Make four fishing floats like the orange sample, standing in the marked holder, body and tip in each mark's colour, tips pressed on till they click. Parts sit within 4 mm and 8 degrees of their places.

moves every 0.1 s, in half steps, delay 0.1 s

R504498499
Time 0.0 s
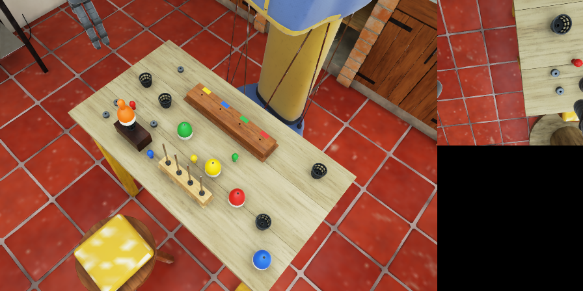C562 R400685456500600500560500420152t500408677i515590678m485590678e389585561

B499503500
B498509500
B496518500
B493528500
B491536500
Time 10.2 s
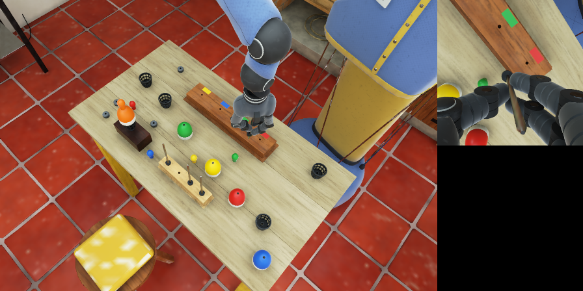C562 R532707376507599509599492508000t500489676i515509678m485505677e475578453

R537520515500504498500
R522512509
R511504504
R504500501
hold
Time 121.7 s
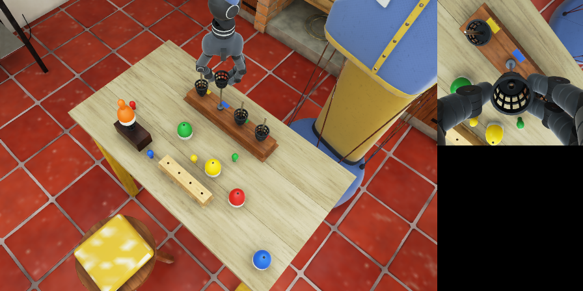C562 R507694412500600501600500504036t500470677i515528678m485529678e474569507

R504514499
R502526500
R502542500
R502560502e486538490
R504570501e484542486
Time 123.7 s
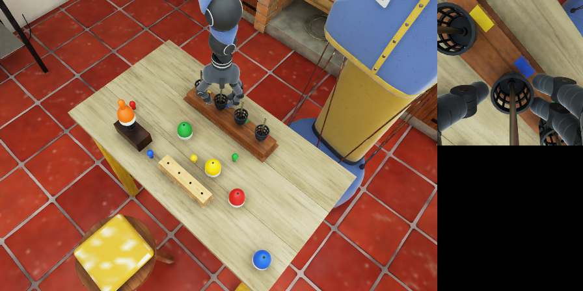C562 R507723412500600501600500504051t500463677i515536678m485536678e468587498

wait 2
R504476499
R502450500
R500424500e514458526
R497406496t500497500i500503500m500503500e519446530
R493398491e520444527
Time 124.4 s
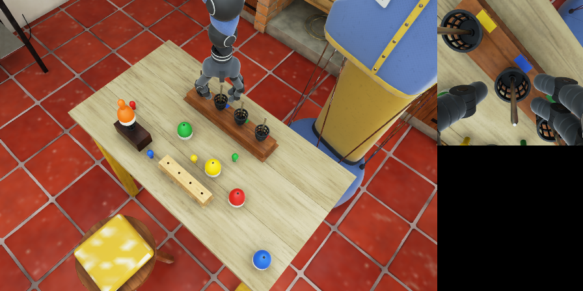C562 R507714412500600500600500504051t500462677i515536678m485536678e470581502

R481402485m500503500e520450523
R461422472e515462508
R443452460e507480491
R436498451e494506475
R436540453e486528462
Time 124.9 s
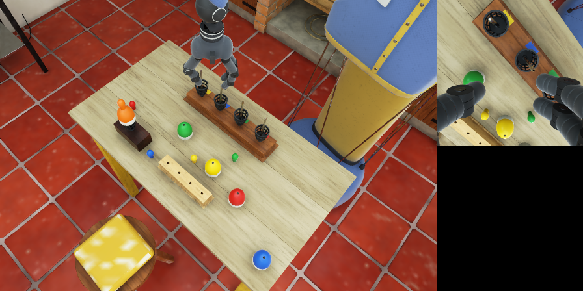C562 R498692406500600500600500504057t500460677i515539678m485539678e474569505

R441566458e482542458
R450574463e480548463
R457580470e480552465
R466578475e483550470
R475570482e486546476
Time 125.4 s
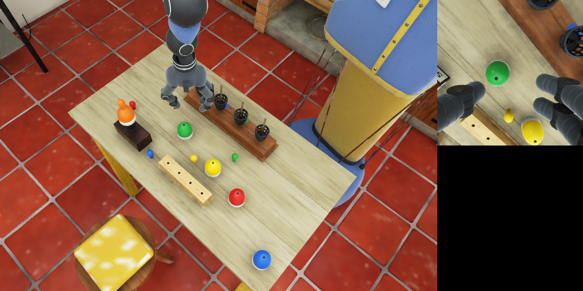C562 R482709395501600501600499504057t500460677i515539678m485539678e470578493

R482556487e489538483
R491540491
R499526496
R502510498
hold
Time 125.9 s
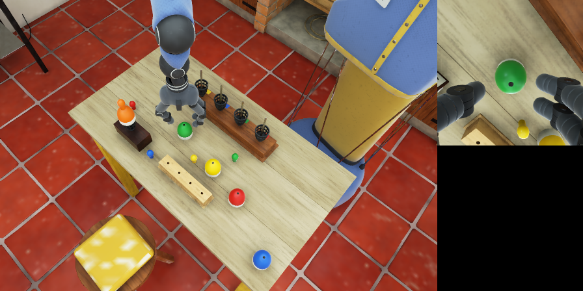C562 R477723392501600501600499504057t500460677i515539678m485539678e468587487

hold
hold
R502514502
R502532502
R502546500
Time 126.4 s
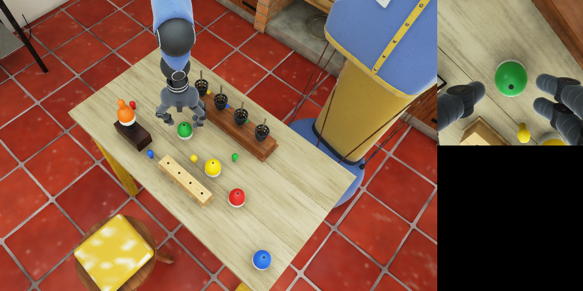C562 R477727392500600501600500504057t500460677i515539678m485539678e467588487

R504550497e493530491
R504544499
R502534500
R504524501
R504514499
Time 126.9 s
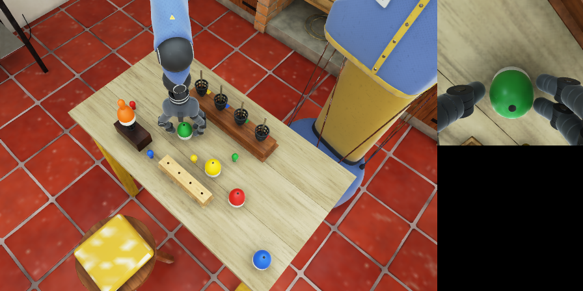C562 R477739392500600501600500504057t500460677i515539678m485539678e466595483

R502506500
hold
hold
Rt500505500i500495500m500495500
hold
Rt500505500i500495500m500495500
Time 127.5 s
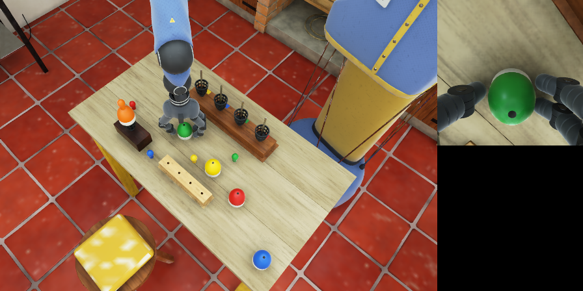C562 R477740392500600501600500504052t500462677i515537678m485537678e465597483

Rt500505500i500494500m500495500
Rt500505500i500494500m500495500
Rt500501500i500499500m500495500
Rt500502499i500498499m500499499
Rt500506499i500495499m500497499
Rt500510497i500492498m500495498
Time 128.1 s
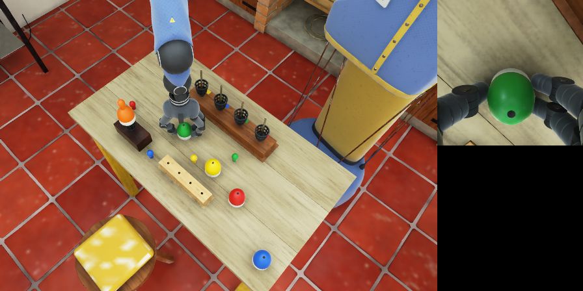C562 R477740392500600501600500504044t500465677i515533678m485532678e465597483

Rt500512497i500491498m500493498
R504484499
R504462501m500493499
R512438502i500490498e506468513
R529416502e509452519
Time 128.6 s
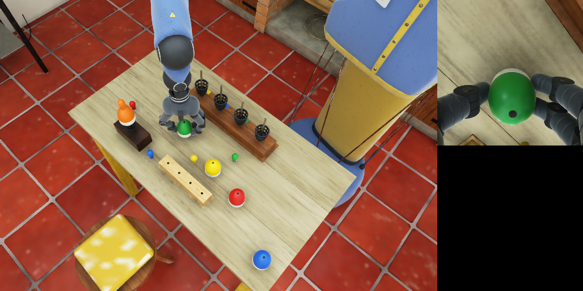C562 R477735392500600501600500504042t500467676i515533678m485531678e466595485

R547406503e511448519
R561410505e512452512
R570420508e512456510
R576424507e513458504
R580432508e512462500
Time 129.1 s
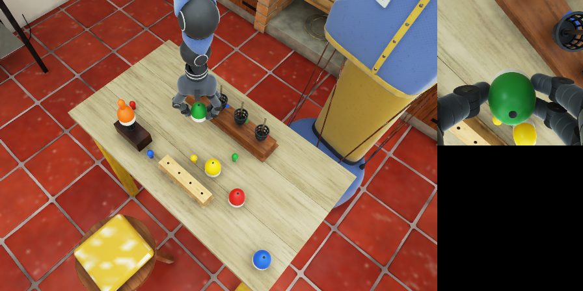C562 R491712394499600500600501504042t500467676i515533678m485531678e469581489

R584436507e512464498
R586442509e512466496
R588448509e513468490
R582460508e510474486
R572474505e506484485
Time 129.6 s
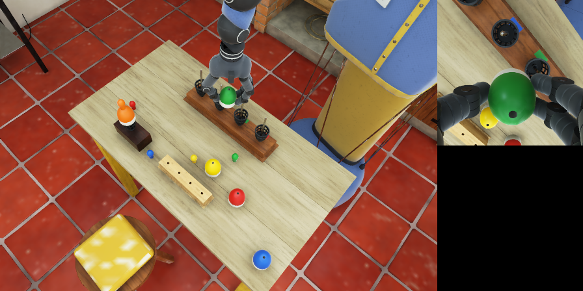C562 R514696396499600500600501504042t500467676i515533678m485531678e473570488

R553490504e502494488
R535504503e497506492
R518508501e495510497
hold
hold
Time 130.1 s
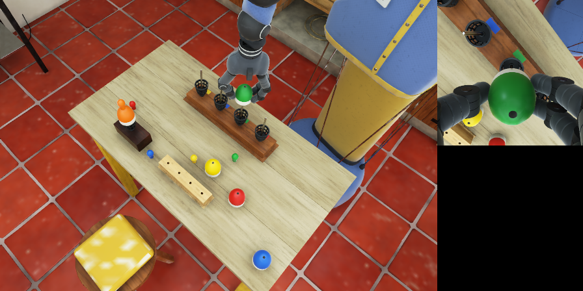C562 R523696397500600500600500504042t500467676i515533678m485531678e474567483

hold
R504502497
R504506497
R504510499
R504510499
R504512499
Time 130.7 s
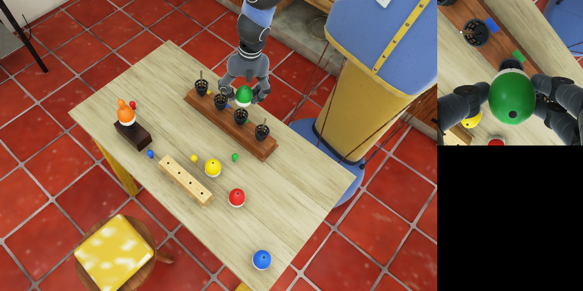C562 R524697397500600501600500504042t500467676i515533678m485531678e474568482

R504514499
R502524500
R502536500
R504546499e488532490
R504550499e488534490
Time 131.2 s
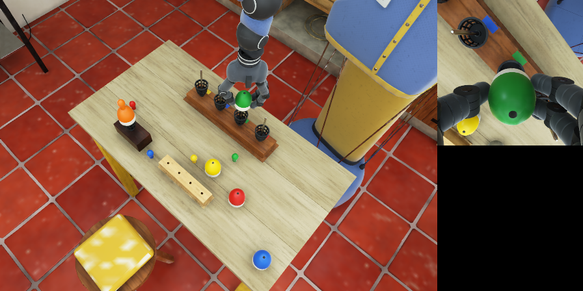C562 R524704397500600501600500504042t500467676i515533678m485531678e472573480

R502544500e489534494
R502534500e490530498
R502522500e492522501
R504514501t500507498i500493498m500494498e494516503
Rt500502500i500498500m500498500e497510505
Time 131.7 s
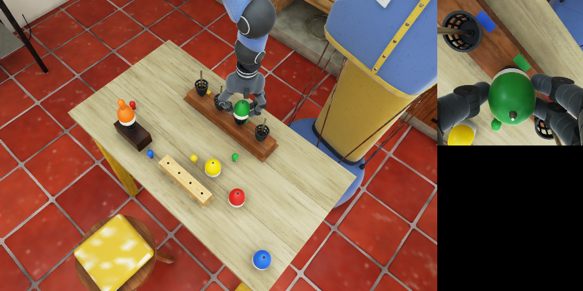C562 R524715397500600501600500504042t500467676i515533678m485531678e470580476

Rt500499500i500501500m500501500
Rt500498500i500502500m500503500
Rt500497500i500503500m500504500
Rt500497500i500503500
Rm500503500
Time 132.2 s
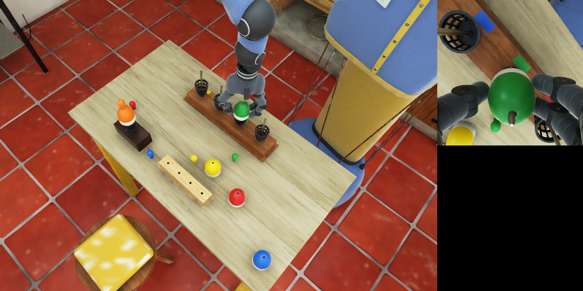C562 R524716397500600501600500504048t500464677i515535679m485534678e470581476

hold
Rm500501500
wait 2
R502470500
R502442498t500497500i500503500m500503500
R502420486e515448518
R503414467e521442503
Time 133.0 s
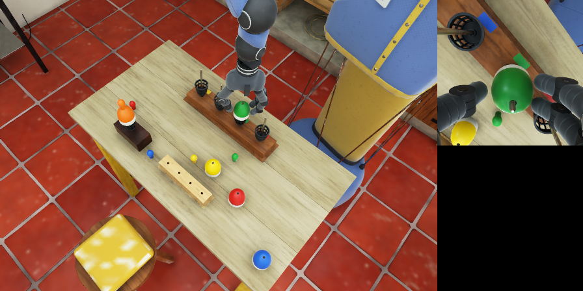C562 R524710397500600500600500504053t500462677i515537679m485537678e471577478

R500438433e519462465
R497474403e513490427
R496504391e511508411
R496520393e511518411
R496530397e511526411
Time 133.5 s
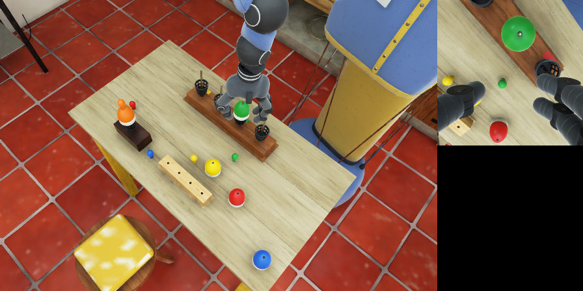C562 R523698378500600501600500504057t500460677i515539679m485539678e476569464

R499536399e511532413
R499540401e513538415
R497546401e516542417
R496550408e518544420
R497552415e519544426
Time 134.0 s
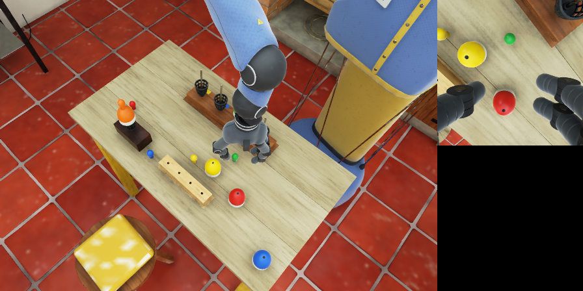C562 R521709350501600501600499504057t500460677i515539679m485539678e481577439

R499550429
R500544447
R501536469
R502524486
R501512496
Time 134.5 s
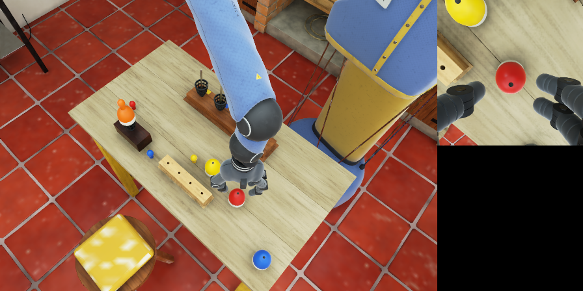C562 R520722332501600501600499504057t500460677i515539679m485539678e485587423

hold
hold
hold
R504516499
R504534501
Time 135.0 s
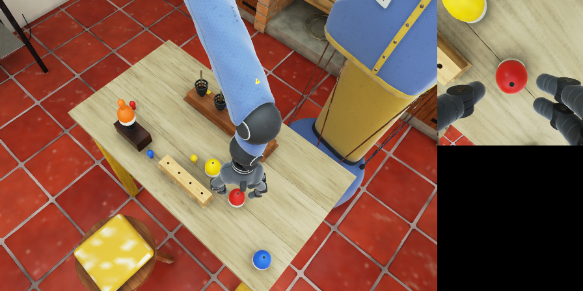C562 R520724332500600501600500504057t500460677i515539679m485539678e485588422

R504548501
R502550500e497536490
R502544500498500500500e499528492
R502536500
R504526499
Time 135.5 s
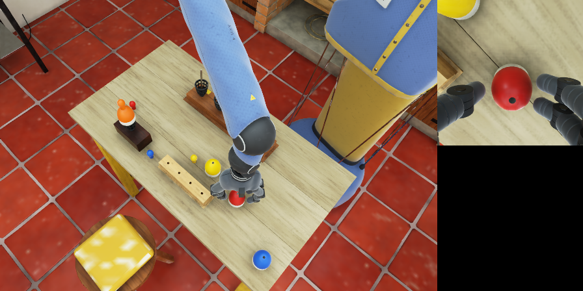C562 R520736332500600500600500504057t500460677i515539679m485539678e485596420

R504514499
hold
R502500500
R502498500t500504500i500495500m500496500
Rt500505500i500494500m500495500
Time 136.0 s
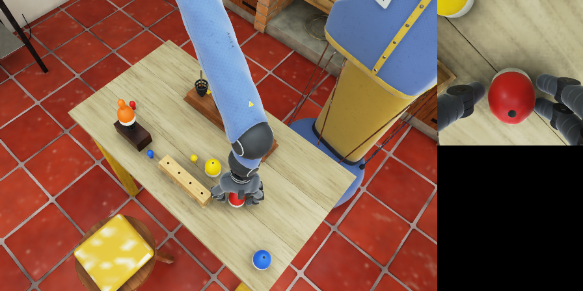C562 R520740332500600500600500504057t500460677i515539679m485539678e485599419

Rt500505500i500494500m500495500
Rt500505500i500494500m500495500
Rt500505500i500494500m500495500
Rt500501500i500498500m500495500
Rt500503499i500497499m500498499
Rt500507498i500495498m500496499
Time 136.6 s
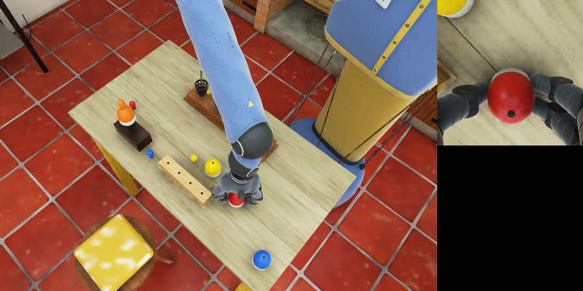C562 R520740332500600500600500504044t500465677i515532679m485532679e484599419

Rt500512497i500492498m500494498
Ri500492498m500493498
R502494500i500491498m500492498
R505474503
R507450509
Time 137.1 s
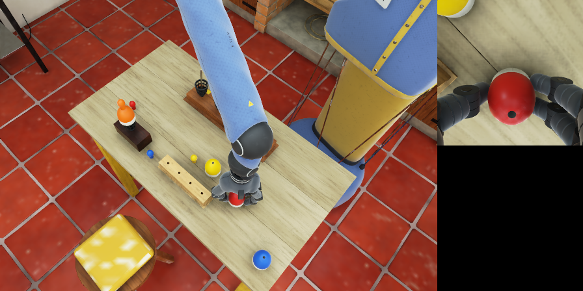C562 R520740332500600500600500504042t500467677i515531678m485532678e484599419

R514430528
R524420551e489446544
R528418565e488442552
R531422572e486448557
R534430574e487454559
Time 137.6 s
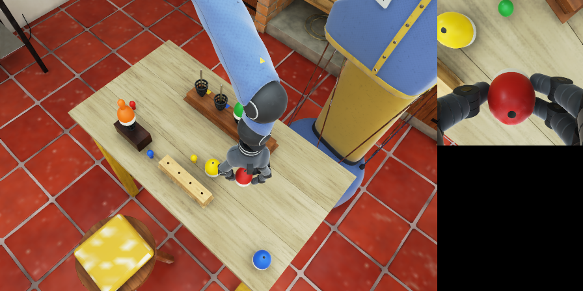C562 R525720344500600499600500504042t500467677i515531678m485532678e482585430

R534432576e489454560
R534436580e491458560
R537436581e491460562
R536442579e493464560
R536448579e495466559
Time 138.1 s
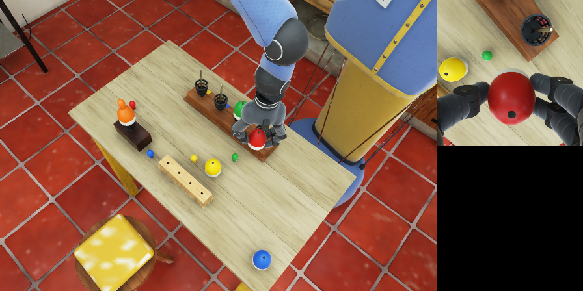C562 R534702366500600499600500504042t500467677i515531678m485532678e479572447

R531462568e497476549
R527474557
R520492537
R511504521
R507506509
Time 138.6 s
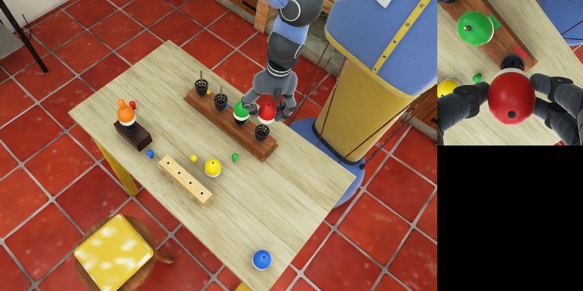C562 R540695381500600499600500504042t500467677i515531678m485532678e478566459

hold
R504496499502500500500
hold
R502498500
hold
hold
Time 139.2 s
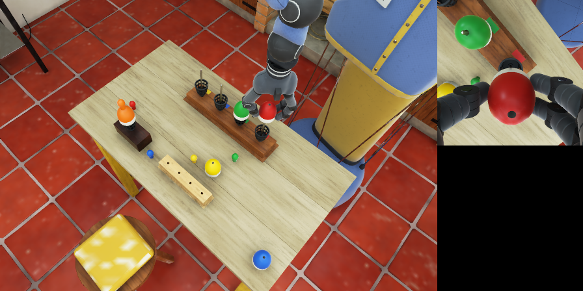C562 R540696382500600500600500504042t500467677i515531678m485532678e478566459

R504502499
R504506499
R504510499
R502512500
R502512500
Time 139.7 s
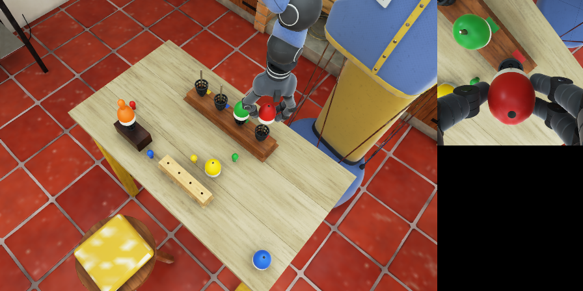C562 R540698382500600500600500504042t500467677i515531678m485532678e478568458

R504514499
R504524499
R504536499e489528494
R504546499e490532489
R502550500e488538490
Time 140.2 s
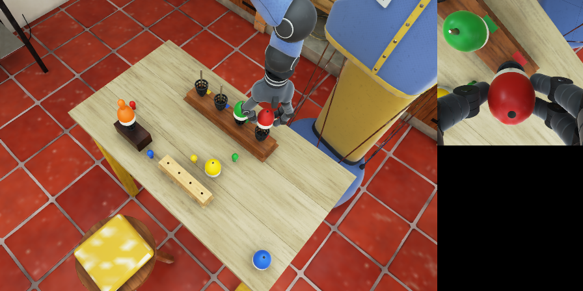C562 R540706382501600500600499504042t500467677i515531678m485532678e477572455

R502544500e489536492
R504534499e491528493
R504522499
R504514499t500508498i500494499m500494499
R502506500t500503500i500498500m500498500
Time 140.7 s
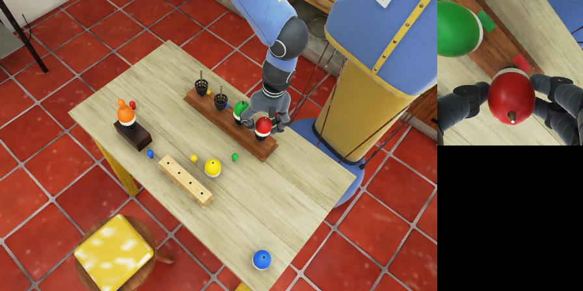C562 R540716382500600501600500504042t500467677i515531678m485532678e475580451

Rt500499500i500501500m500501500
Rt500498500i500502500m500502500
Rt500497500i500503500m500503500
Rt500497500i500503500m500503500
hold
Ri500502500
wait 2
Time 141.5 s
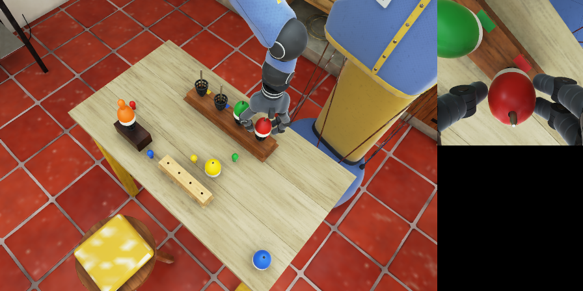C562 R540717382500600500600500504051t500462677i515536679m485536678e475581451

R504472499
R504446497t500497500i500503500m500503500
R502426490
R502416473500500500500e516444514
R501436443e522458483
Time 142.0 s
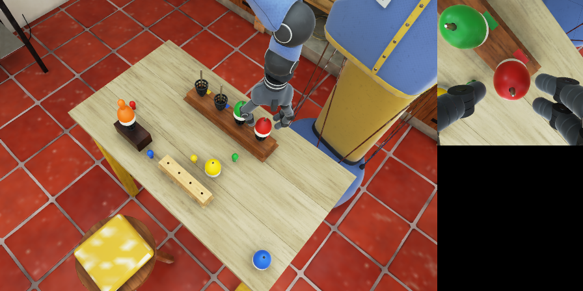C562 R540704380500600500600500504056t500460677i515539679m485539678e476574454

R501464411e523482450
R498488397e524500432
R498502397e523510428
R499508399e523516428
R499512401e525520427
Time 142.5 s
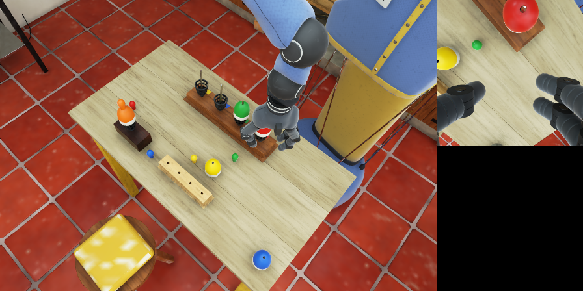C562 R539698355501600501600499504057t500460677i515539679m485539678e483568440

R501516401e527524427
R501520401e529526427
R499524399e531528426
R499526401
R499530401
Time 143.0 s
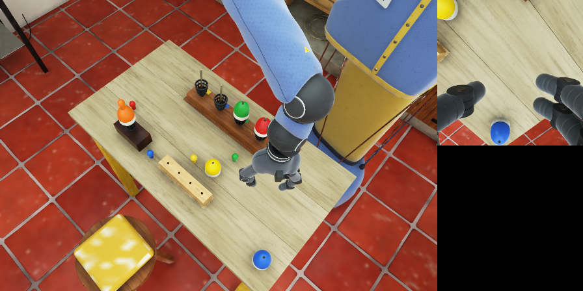C562 R538704327501600501600499504057t500460677i515539679m485539678e492574419

R499530403
R500534405
R498534407e546538430
R499538411e550536432
R499538415
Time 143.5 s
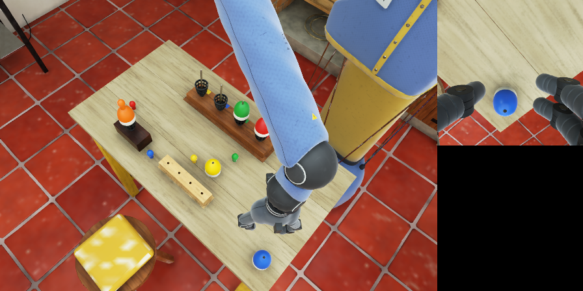C562 R537713301501600501600499504057t500460677i515539679m485539678e504583398

R500538431
R500534449
R501526469
R500522486
R499510496
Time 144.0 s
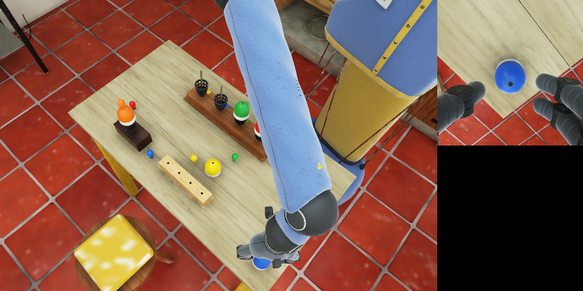C562 R536723286501600501600499504057t500460677i515539679m485539678e515593385

hold
R502498502
hold
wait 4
R500498502
hold
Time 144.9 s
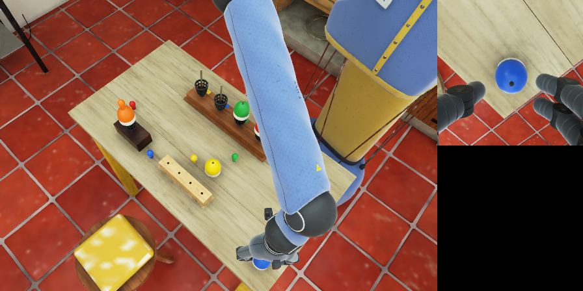C562 R536724286500600500600500504057t500460677i515539679m485539678e515594385

R502498502
hold
R502508502
R504524501
R504540501
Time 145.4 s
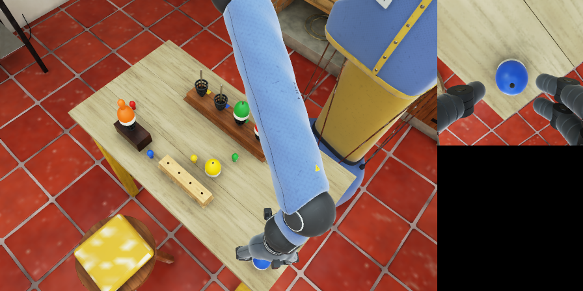C562 R536725286500600500600500504057t500460677i515539679m485539678e515594385

R502548502
R502548502
R502542500
R502530500
R502520502
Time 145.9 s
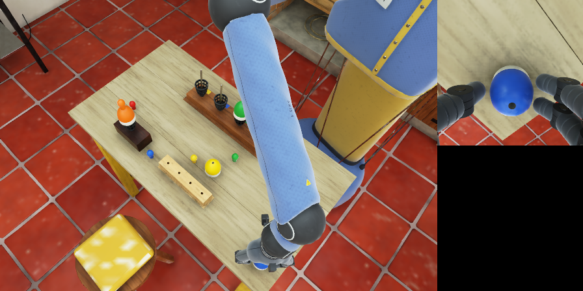C562 R536738286500600500600500504057t500460677i515539679m485539678e515603383

R502510502e507508493
R502502502
hold
hold
Rt500505500i500494500m500495500
